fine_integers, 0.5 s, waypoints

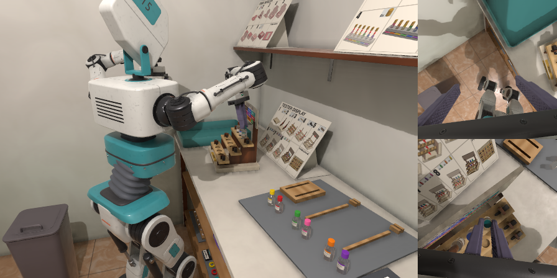R 529 -187 1004, 1 -26 -97, -100 -3 0, 16. L 351 266 1116, 0 0 -100, 51 -86 0, 128. Base. Camera -528 -824 1407, 72 59 -36, 63 -78 -1
52950,-18656,100423,21167,-20481,2765,1647,35092,26582,111602,30303,8245,27,12800,0,0,0

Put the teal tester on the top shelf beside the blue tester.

52895,-18635,99160,21168,-20485,2768,46,35089,26586,111603,30304,8243,28,12800,0,3,1
